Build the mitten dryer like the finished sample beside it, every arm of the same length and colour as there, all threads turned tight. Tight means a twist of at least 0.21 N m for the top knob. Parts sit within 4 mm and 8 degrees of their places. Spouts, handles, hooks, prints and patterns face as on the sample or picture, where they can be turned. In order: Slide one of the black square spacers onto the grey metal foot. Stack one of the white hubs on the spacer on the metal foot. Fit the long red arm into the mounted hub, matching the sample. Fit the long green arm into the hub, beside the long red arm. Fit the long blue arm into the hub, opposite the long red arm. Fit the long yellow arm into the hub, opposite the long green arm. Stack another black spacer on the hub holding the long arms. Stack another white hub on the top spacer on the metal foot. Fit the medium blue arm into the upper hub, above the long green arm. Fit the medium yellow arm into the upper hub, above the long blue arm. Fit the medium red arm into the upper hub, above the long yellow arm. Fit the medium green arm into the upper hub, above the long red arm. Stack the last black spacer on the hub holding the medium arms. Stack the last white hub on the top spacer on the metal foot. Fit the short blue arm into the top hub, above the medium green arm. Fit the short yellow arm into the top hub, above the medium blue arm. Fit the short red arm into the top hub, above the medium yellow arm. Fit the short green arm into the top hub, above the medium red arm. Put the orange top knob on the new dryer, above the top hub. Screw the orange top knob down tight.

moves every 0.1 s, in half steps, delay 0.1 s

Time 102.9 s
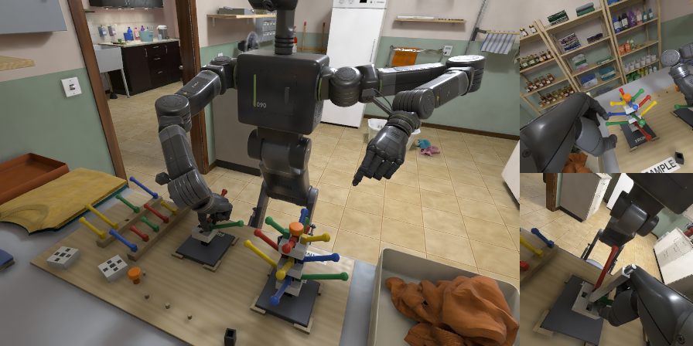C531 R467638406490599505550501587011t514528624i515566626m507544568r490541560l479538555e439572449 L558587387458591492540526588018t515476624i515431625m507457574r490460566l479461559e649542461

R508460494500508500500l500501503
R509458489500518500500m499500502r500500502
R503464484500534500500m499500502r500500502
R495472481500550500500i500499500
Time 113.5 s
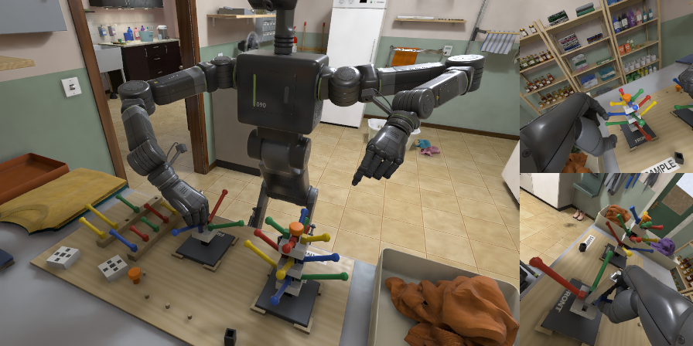C531 R460633402507599513588500453000t515536624i516558626m506544567r490541559l479538555e405568474 L558587387458591492540526588018t515476624i515431625m507457574r490460566l479461559e649541461

hold
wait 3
R497498503
hold
hold
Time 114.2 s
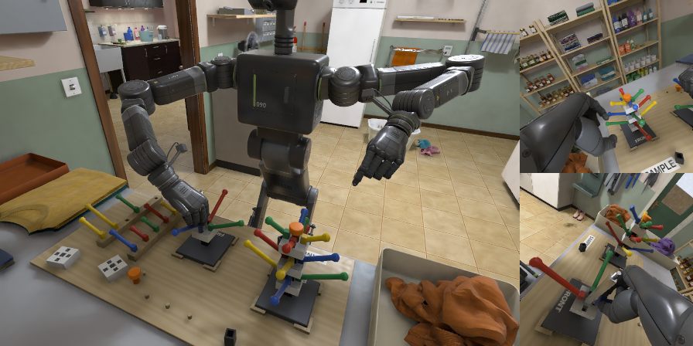C531 R460633403507599513588500453000t515536624i516558626m506544567r490541559l479538555e405568474 L558587387458591492540526588018t515476624i515431625m507457574r490460566l479461559e649541461

hold
R499500504497500503500
R502500507491500505500
R504502508489500504500
R502504507
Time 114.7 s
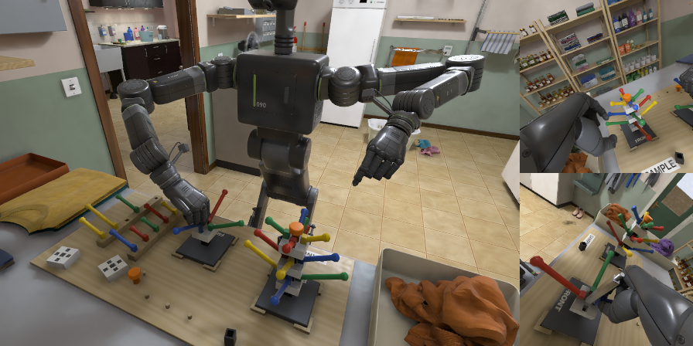C531 R461633403505600509588500453000t515536624i516558626m506544567r490541559l479538555e404568475 L558588387458591492540526588018t515476624i515431625m507457574r490460566l479461559e649541461

R499508504
R499510502
R500510500
R497510500
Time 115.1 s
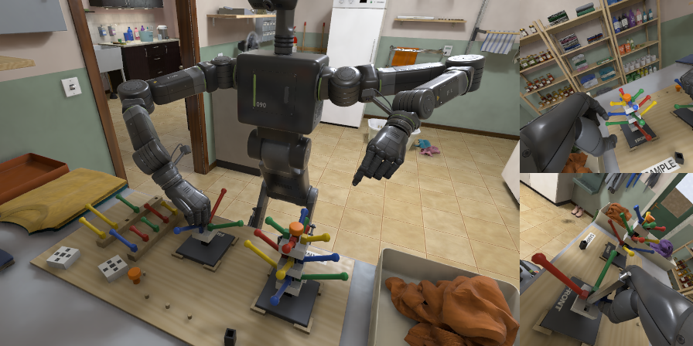C531 R461635403505600507588499453000t515536624i516558626m506544567r490541559l479538555e403568476 L558587387458591492540526588018t515476624i515431625m507457574r490460566l479461559e649541461

R496514502
R496516502501500498500
R497518503
R497518503503500497500
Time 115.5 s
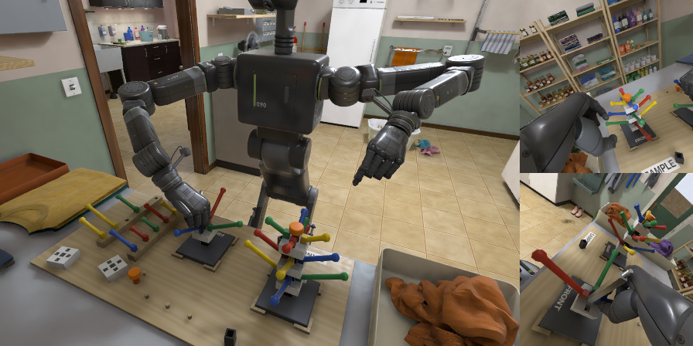C531 R461636403505600507588499453000t515536624i516558626m506544567r490541559l479538555e404570476 L558587388458591492540526588018t515476624i515431625m507457574r490460566l479461559e649541461

R496520502
R496520502504498498500
R497520503
R497520503503500497500
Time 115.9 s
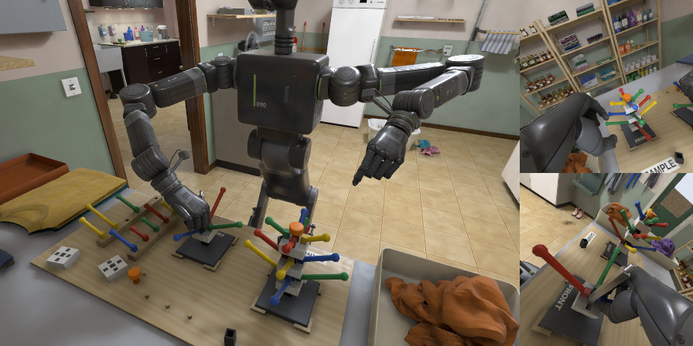C531 R460639403507599509588498453000t515536624i516558626m506544567r490541559l479538555e404572475 L558587388458591492540526588018t515476624i515431625m507457574r490460566l479461559e649541461

R497520503503500497500
R497524503e505510497
R499498502500500500500e499498502
R499498504
